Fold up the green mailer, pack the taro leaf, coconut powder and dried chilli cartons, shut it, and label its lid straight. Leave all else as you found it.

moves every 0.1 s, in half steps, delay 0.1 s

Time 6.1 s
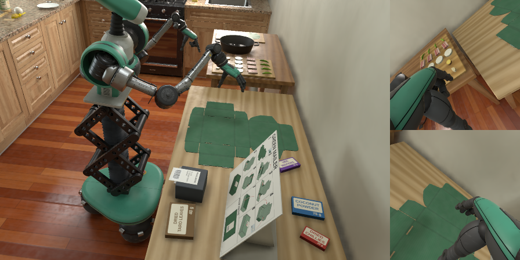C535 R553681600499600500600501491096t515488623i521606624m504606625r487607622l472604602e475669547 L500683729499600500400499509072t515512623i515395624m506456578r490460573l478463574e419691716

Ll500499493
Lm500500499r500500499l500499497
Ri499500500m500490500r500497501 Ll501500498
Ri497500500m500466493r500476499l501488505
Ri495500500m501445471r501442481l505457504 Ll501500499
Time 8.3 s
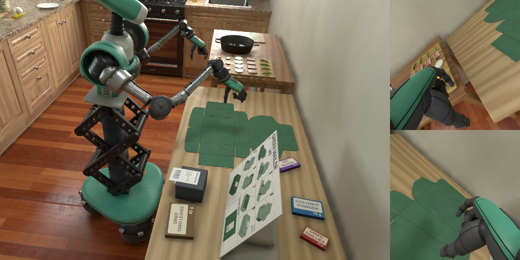C535 R558694579505600501600495499044t515504625i515582615m506544574r490540566l479539560e468676530 L517692710502600499401502515045t515496625i515418615m506456574r490460566l479461560e424692715

R520554412500492494500t500505493i500498496 L569536425500506494500t500495493i500502496
R521554410501492493500t500506491i500498497 L570536423500506494500t500494491
R521556410501492493500 L572536422498506493500
R521554413501492493500t500504492 L572536422498506493500t500496492e551514470
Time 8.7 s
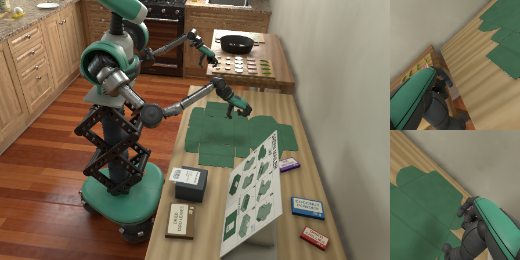C535 R563706560509600501599491505037t515510617i515580611m506544574r490540566l479539560e460680520 L532700693505600498402506520037t515490617i515420611m506456574r490460566l479461560e433692713

R521554413501490493500t500503495 L572536422498506493500t500497495i500501500
R520554412501490493500t500504501i500496499m500500499r500500499l500500499 L572536422498506493500t500496501i501505499m500500499r500500499l500500499
R521552410501492493500t500499500i500500499m500499500r499500500l500501500 L570534423500506494500t500501500i500500499m500501500r500500499l501500500
R520554412500492494500t500501500i500499500m500499500 L570534423500506494500t500499500i500501500l501500500
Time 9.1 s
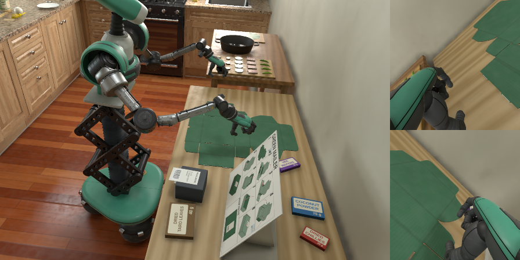C535 R567716543513599502598487511033t515513614i515578610m506544574r490540566l479539559e456681516 L545707679508600497403509524033t515487614i516422610m506456574r490460566l479461559e442694707

R518558423500492494500t500505497i500496499m500500498r500500498l500500499 L573536423498506493500t500495498i500503500m500500498r500500498l500500499
R515562439500494494500t500500497i500501501m500501500r501500500l500499500 L573536423498506493500t500500497i500498501m500499500r500500501l499500500
R508564465t500499497 L570536423498506493500t500501496r500500501
R502562488r500500501l500500501 L570536423498506493500t500502497l500500501
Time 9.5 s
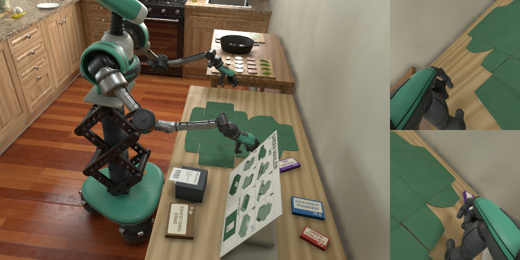C535 R571729528516599503597483516031t515515611i516578610m506544573r490540565l478539559e455681515 L561715662511599496405512528031t515485612i516422610m506456573r490460565l478461559e455695696

R499552502m500500501 L570536423500506494500i500499500m500500501
R497540503 L570536423500506494500l501500500
R497522503 L565540429500506494500
R497520500500500500500 L559548437500506494500
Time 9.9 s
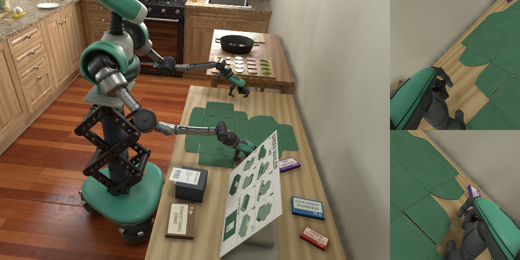C535 R570737528517598503597483516032t514514608i515580611m506544574r490540566l478539560e456683518 L577724644515599495407515533033t515486609i515420611m506456574r490460566l479461560e469691679

L541560458
L518566481
L504560495
Rt502498503 L501546498
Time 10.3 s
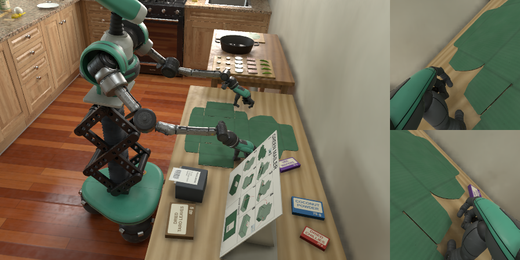C535 R570737527517599503597483516033t514514608i515580611m506544574r490540566l478539560e456683518 L581737638516599494408517535033t515486609i515420611m506456574r490460566l479461560e472690673

R499518502 L501526498
Rt502497503 Lt500501501
hold
Rt502496503 Lt501502502
L501516498
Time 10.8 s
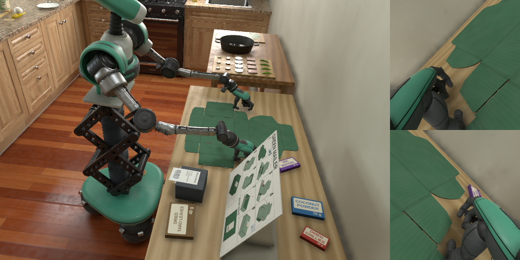C535 R570737528517598503597483516032t514515609i515580611m506544574r490540566l478539560e456683518 L581738638516599495408517535033t514486608i515420611m506456574r490460566l479461560e472690672

R495518506 L494514495
R488514511500498500500t503496503 L486512488498502499500t502503503
R484512513t504495503 L480510486
R483508514t505493503e482506484 L478508486499502502500
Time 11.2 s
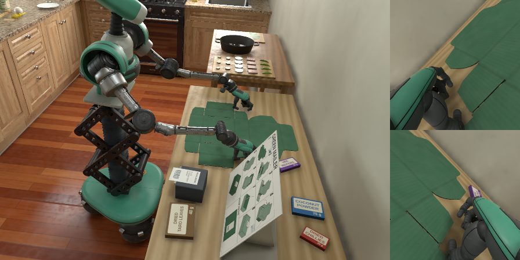C535 R569737529517599503597483517031t513516609i515580611m506544574r490540566l478539560e455684517 L579738636517598494408518536032t513484609i515420611m506456574r490460566l479461560e469692673

R476508519 L472508500t505505503
R467510524t504493502 L466510516t504506502
R461510527 L461510525
R460512529t504493501 L461512525t502507501
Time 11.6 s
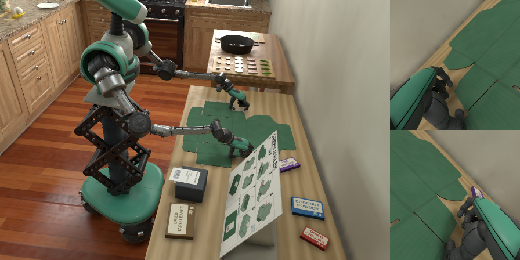C535 R563737533517598503597482517033t515514610i515580611m506544574r490540566l478539560e449686513 L573737638516598494408518536032t516485610i515420611m506456574r490460566l479461560e464696677

R461512527 L462512526
R463512529 L462512526
R463512529 L462512526t501506501
R461512527 L461512527
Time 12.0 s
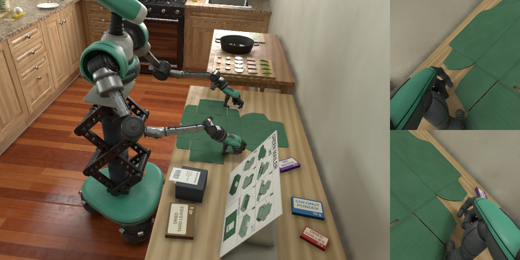C535 R557737537517598503597482517034t515513610i515580611m506544574r490540566l478539560e444688510 L566737642516598494408518536033t517486610i515420611m506456574r490460566l479461560e459699681

R460512529t504495501 L461512527t500506501
R463512529 L464512527
R476510519 L475512518t499506501
R489510509 Lt499506501
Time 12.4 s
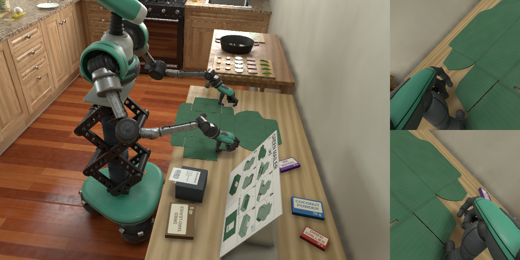C535 R549737543517598503597483517034t516513610i515580611m506544574r490540566l478539560e438690508 L559737648516598494408518536034t517487609i515420611m506456574r490460566l479461560e451701688

hold
Lt499506501
R496506505500498500500t503493504i500503503 L499510504500502500500
R492476512500494500500t503493505i500503504 L501496511500510500500
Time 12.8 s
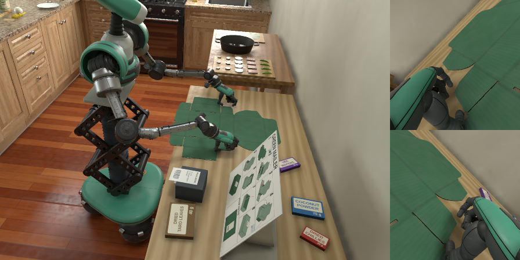C535 R549737543517598503597483518035t516512610i515581611m506544574r490540566l478539560e438690508 L559737648516598493409517536034t516487609i515420611m506456574r490460566l479461560e451701688

R486442520499488502500i500502502 L504478517500518500500
R481438531497476503500t499498504i499503504 L508476512500526500500t499503500
R474464543496466505500t497502502i500502503 L509486502500532500500t500497500
R471484549496462505500t497500506i500503507 L508496494500536500500t500495499
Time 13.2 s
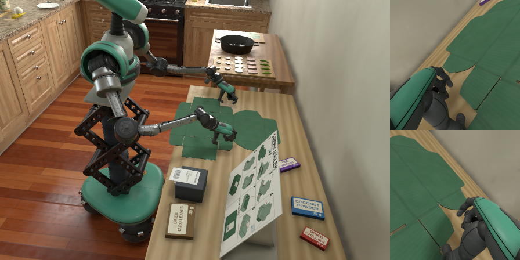C535 R545727550514599504593485534043t517506616i515585617m506544574r490540566l478539560e439686505 L560734650514599491416517552039t515492610i515420611m506456574r490460566l479461560e454697692

R471490549496462505500t498500504i500501502 L509498492500536500500
R471490549496462505500t499497506i500505507 L509498492500534500500
R471490549495462506500t499497504i500502503 L509498492498534499500t500499500
R471490549495462506500t499496504i500507505 L509498492498536499500
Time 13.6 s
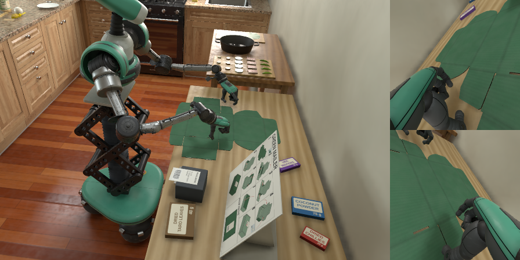C535 R538725560510599503580490559048t515504622i515590624m506544574r490540566l478539560e441684504 L562734648512599488433517572034t515487609i515420611m506456574r490460566l479461560e461693692

R471488549498462506500t500499502i500500502 L509500492500534500500
R471490549498462506500t502495501i500505501 L508506491500532500500
R471490549496462505500t502499500i500499500 L505516491500528500500
R473490550495464506500t500493500i500506500 L502524494500520500500
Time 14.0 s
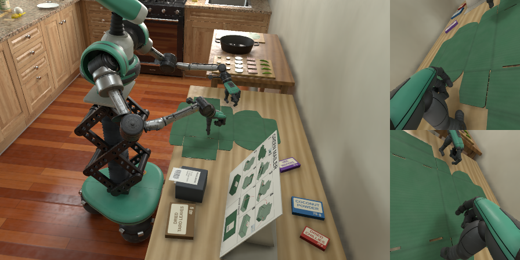C535 R532723571505600503560495580054t516500624i515593625m506544574r490540566l478539560e445683507 L563736646508598485452517586034t515487610i515420611m506456574r490460566l479461560e469688687

R471490549495464506500t499498500i500503500 L498528496500512500500
R470490551496462505500t499493500i500507500 L498518499
R473496548496464505500t500491498i501509498
R482522537498472506500 L498512499500500500500
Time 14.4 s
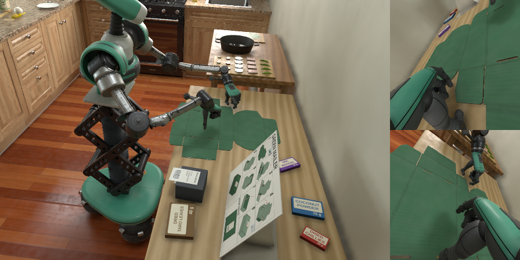C535 R525721581502600500536500593065t515493624i515602625m506544574r490540566l478539560e451683511 L563738645508598485457517589033t515486608i515420611m506456574r490460566l479461560e471687685

R491550523499482504500
R495562512
R500558503500498500500t500499500 Lt500502502
R501548498
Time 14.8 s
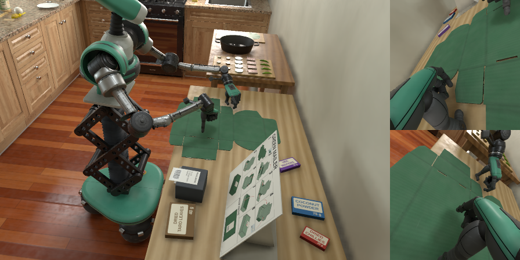C535 R524732585500600499528501596070t515488623i516601625m506544574r490540566l478539560e451686515 L563738645508599485457517589033t515486608i515420611m506456574r490460566l479461560e470687685

R501540498
R502524501
Ri499505498
R500522497i499506498 Lt501502502
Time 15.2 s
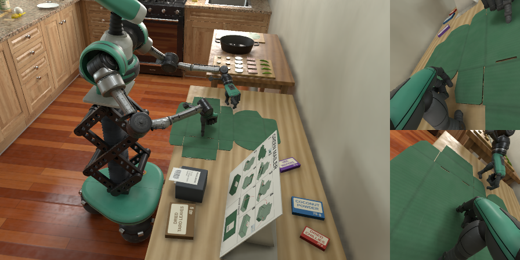C535 R524735585501600501528499596071t515486622i515601625m506544574r490540566l478539560e450687516 L563738645508598485457517589033t514486609i515420611m506456574r490460566l479461560e470687685

Ri500507498
Rt501502501i500508497 Lt502502502
R501522498t501502501
Rt501502501i500508497
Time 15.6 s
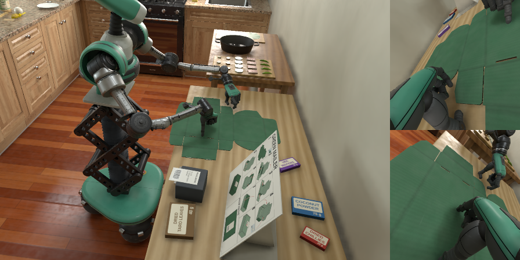C535 R524735585501600500528500596071t515487623i515603625m506544574r490540566l478539560e450687516 L563738645508598485457517589033t514486609i515420611m506456574r490460566l479461560e470687685

hold
Rt501502500
R501524498i500505498 L499512492503498503500
R500526497t501504501 L496510481506496505500t502503502
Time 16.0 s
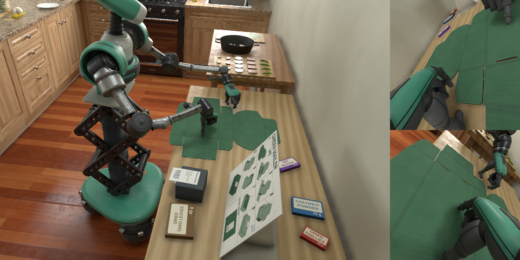C535 R524735585501600499528500596075t515486622i515608623m506544574r490540566l478539560e451687516 L563738645508599486457516589034t514487609i515420611m506456574r490460566l479461560e470687685

Ri500503498 L495510472508496506500
Ri500503499 L499510473506498505500
Rt500506501i500502499 L500510482499500502500t503501501
R500526497 L501506490491500498500
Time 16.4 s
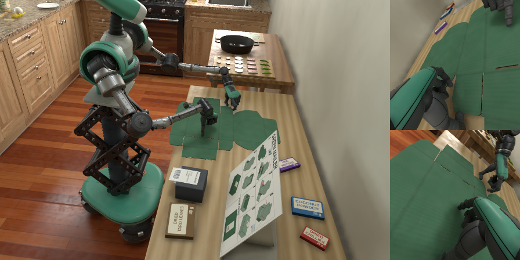C535 R524735585501600499528501596075t515486622i515608623m506544574r490540566l478539560e451687516 L562738641506599490455512589036t514489610i515420611m506456574r490460566l479461560e471687684

Rt500507501i500501500 L500496497484500494500
Rt500506501 L500484500479500490500t505498500
Ri500499500 L500470497473498488500
Ri500498501 L500460494469498484500t505497499
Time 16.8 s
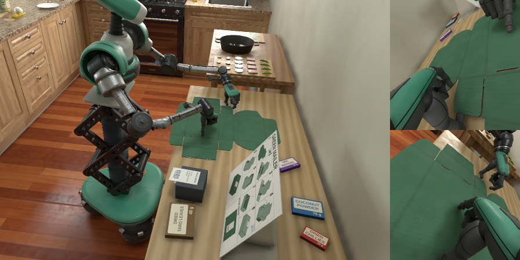C535 R524735585500600499528501596075t516486622i516609622m506544574r490540566l478539560e451687516 L562735641511597479457524587037t515490611i515420611m506456574r490460566l479461560e469689685

Ri500497501 L498456487470500485500t504496498
L498458480473500488500t504495497
Rt499507502i500497501 L498464472477500491500
Ri500496501 L497472469480500493500t504496498
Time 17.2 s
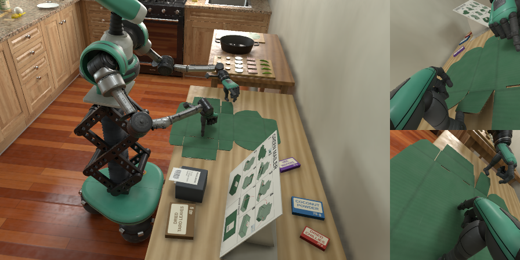C535 R524735585501600499528501596076t516486622i515608623m506544574r490540566l478539560e451687516 L562724638522589459461547579034t516486609i515420611m506456574r490460566l479461560e463694687

L498480465485500496500t504498499
L498490465491498498500
Ri501495502 L498500465t503501502
Ri501493502 L498508462t503502502
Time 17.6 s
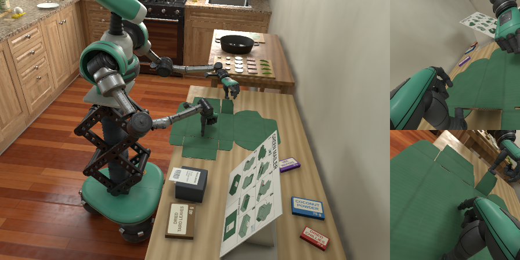C535 R524735585501600499528500596076t515485622i515608622m506544574r490540566l478539560e451687516 L561718632524585453462553576030t517483607i515420611m506456574r490460566l479461560e462695685

Rt499507501i501491503 L500512469t503504503
Ri501489503 Lt502505503
Ri502487504 L502522491t501508504
Ri502485504 Lt500509504
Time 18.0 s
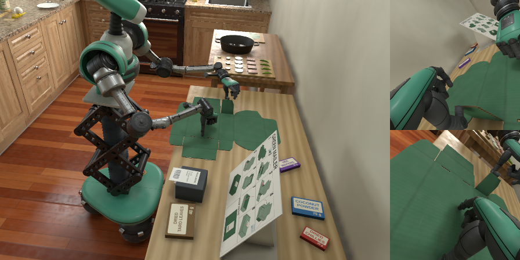C535 R524735585501600499529500596075t515486621i515608622m506544574r490540566l478539560e451687516 L561717629524585453462553576028t519480607i515420611m506456574r490460566l479461560e462695684

Ri502484505 Lt500511505
Rt500508502 Lt499512505
Lt499512505
Ri502485504 Lt499512504
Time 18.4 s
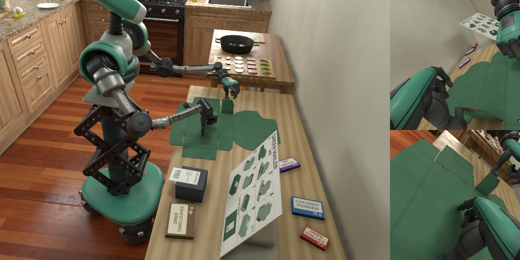C535 R524735585501600500529500596075t515485621i515606624m506544574r490540566l478539560e450687516 L561716629524585453462553576031t517484608i515420611m506456574r490460566l479461560e462695684

Lt499512504
Rt499508502
L500530472
L498534443
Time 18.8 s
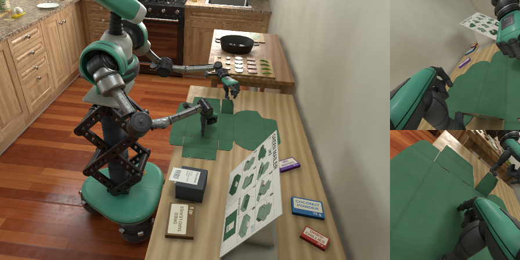C535 R524735585501600500529499596075t515485621i515605624m506544574r490540566l478539560e450687516 L561716629525585454462552576037t514490609i515420611m506456574r490460566l479461560e462695684

Rt500508502 L496544421t503505504
L496558415t503506505
L499564423t502509503
Ri502486503 L501538438t501500500
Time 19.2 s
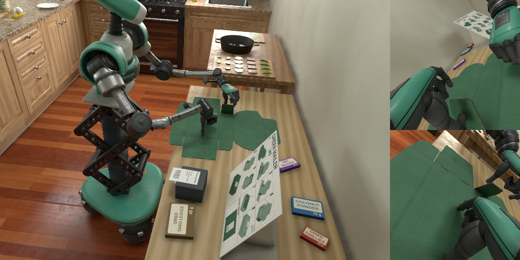C535 R524735585501600500529499596074t516485622i517605624m506544574r490540566l478539560e450687516 L559723613523585454462552576042t517495613i515420611m506456575r490460566l479461560e462698677

L497546451t500497499
L500558460t500496498e501502480
L503530487t500496498e504496508
Ri501486503 L505470525502500501500t501497498
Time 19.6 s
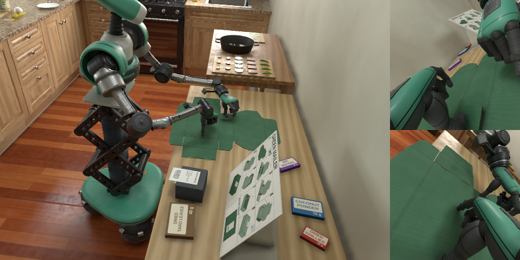C535 R524735585501600500529499596074t515485622i516605624m506544574r490540566l478539560e450687516 L558731606524585453462553576037t517489610i515420611m506456575r490460566l479461560e463698674

Rt498507501 L506438558502500501500t501498499
Ri500486503 L507438585504500501500t500498499
L495456595503504503500t498499500
Rt498508502 L475464597499508502500
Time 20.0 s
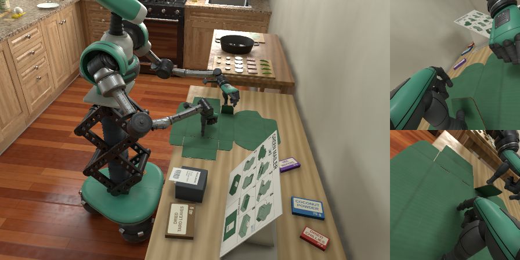C535 R524735585501600500529499596074t515485621i516605623m506544574r490540566l478539560e450687516 L559719622523586455462551577034t517487609i515420611m506456575r490460566l479461560e462696685

Rt498507502 L448472579496508499500
L423484550494502498500
L404500518494496498500
L396514490494490498500
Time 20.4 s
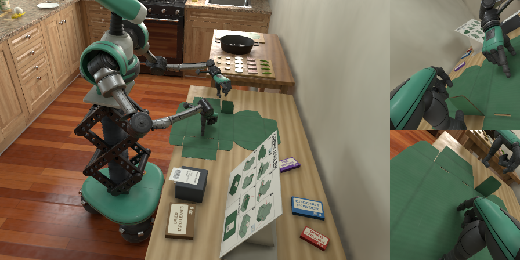C535 R524735585501600501528499596075t515484621i516604624m506544574r490540566l478539560e450687516 L546715634524584452464554576034t516487610i515420611m506456575r490460566l479461560e452697694

L393520475494486498500
L393520472493484499500
Rt497508501 L393520472493484499500
L394520470496484499500
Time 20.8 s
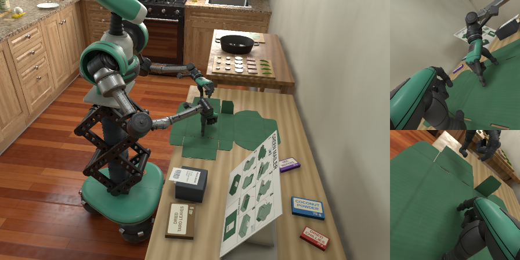C535 R524735585501600501529499596074t515485622i515604624m506544574r490540566l478539560e450687516 L519718629532581451456558569034t516487610i515420611m506456575r490460566l479461560e420703701

L395520469496486499500
L395522469494486498500
Rt497508502 L400530463496486499500
L408540456497486500500
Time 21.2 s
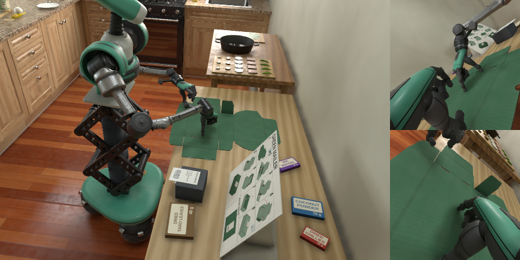C535 R524735585501600500529499596074t515485621i515605623m506544574r490540566l478539560e450687516 L496722622539579453450561561034t516487610i515420611m506456575r490460566l479461560e394699699

Rt498508502 L421548451500486500500
L435556450500488500500e434482460
Rt498508502 L461560459499492502500
L494558479
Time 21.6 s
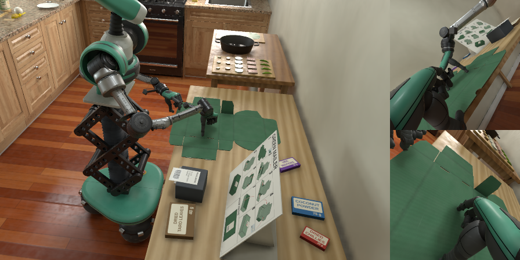C535 R524735585501600501529499596074t515485622i515605624m506544574r490540566l478539560e450687516 L482733613544579456445562556034t516487610i515420611m506456575r490460566l479461560e380696692

L519546493
L534526497
L534504497
L527486496
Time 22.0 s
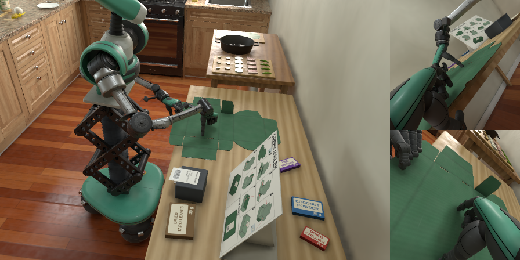C535 R524735585501600501529499596074t515485622i515604624m506544574r490540566l478539560e450687516 L487739611543579456445562556034t516487610i515420611m506456575r490460566l479461560e387699692

L523472498503500503500
L521468497508500506500
L525464498508498506500
L534452497e518516473
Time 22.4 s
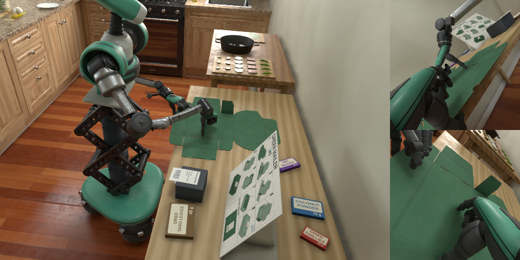C535 R524735585501600501529499596074t515485622i515604624m506544574r490540566l478539560e450687516 L490734611541581459443558558035t516488610i515420611m506456575r490460566l479461560e385701684

L544444498502500501500t498498499e543520502
L554446496e555526497
L563458493t497496498e561528484
L570470491t497496499e574526497
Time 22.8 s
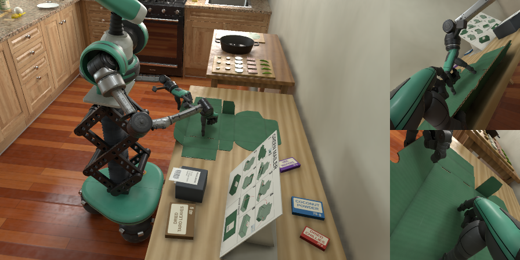C535 R525735585501600500529500596073t514486622i513604623m506544574r490540566l478539560e450687516 L500722610541582460442557558036t518489609i515420611m506456575r490460566l479461560e394707679

Rt500506501i503487504 L560484494500500500500t496496499e568518513
L534494497
Ri504487504 Lt496497499
Rt500506501 Lt496497499
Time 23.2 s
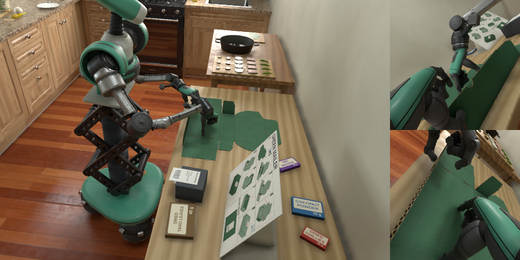C535 R525735585501600500529500596073t514486622i514604624m506544574r490540566l478539560e450687516 L507720610540582460442557558034t518487609i515420611m506456575r490460566l479461560e403709681

Lt495497499
L520504498
Ri504487503 L545510496t495497499
L536510507500504500500
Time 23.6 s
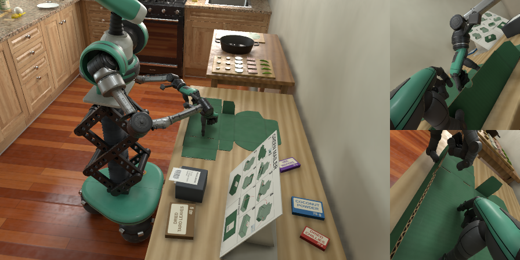C535 R525735585501600500529500596072t514487622i514604624m506544574r490540566l478539560e451687516 L511721609540582459442557558033t517486609i515420611m506456575r490460566l479461560e406710680

L480500530498514499500
Rt500506502 L435502555498520496500t496499500
L425516573495522496500t497500500e457430628
L443526580493522496500e460434594
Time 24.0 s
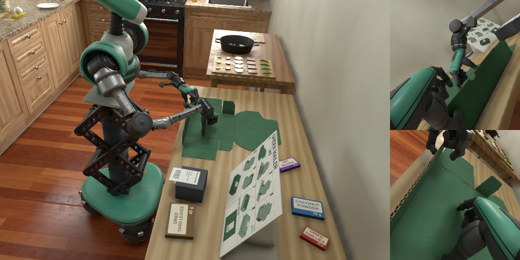C535 R525735585501600500529499596073t515486622i515604624m506544574r490540566l478539560e450687516 L501722619537581454450559563032t512484608i515420611m506456575r490460566l479461560e402701699

Rt500507501 L470530579493520496500t500501501e467456551
L491528576495516496500t503502501
L503528574495516496500
Rt500507502 L519514561497516497500
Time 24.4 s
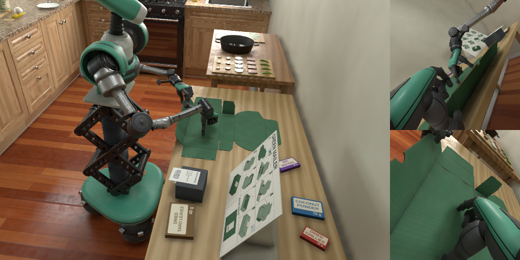C535 R525735585501600500529500596073t515486622i515604624m506544574r490540566l478539560e451687516 L497728635533577446461563567033t514486609i515420611m506456575r490460566l479461560e397696706

Rt500506502i504487504 L543490536497516500500t501501500
L558474512499516502500
L565472492500514500500
L563474475503512500500
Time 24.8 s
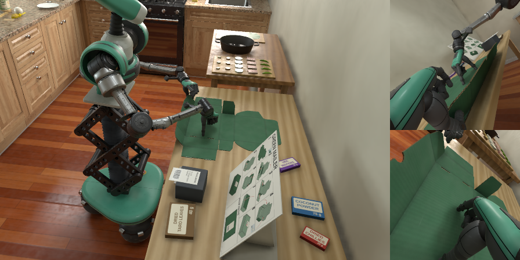C535 R525735585501600501529499596073t515486622i515603624m506544574r490540566l478539560e450687516 L505725640527576441468565569034t516487609i515420611m506456575r490460566l479461560e406697708

L555480457502516501500
L539484444500520500500
Rt500506501 L520488436500520500500
L499490433500520500500
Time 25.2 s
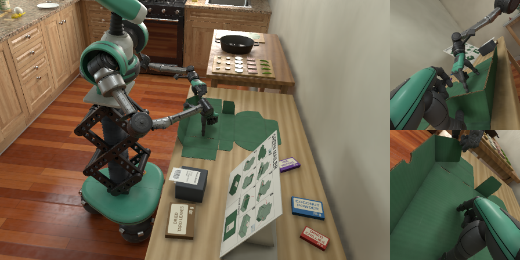C535 R525735585501600500529499596073t515486622i516603624m506544574r490540566l478539560e450687516 L515720628518577438478564574035t515488610i515420611m506456575r490460566l479461560e427700705

L478494437500520500500
L461502444500518500500m500501499
L452510451500518500500t500499500
L447520460500520500500e491502498
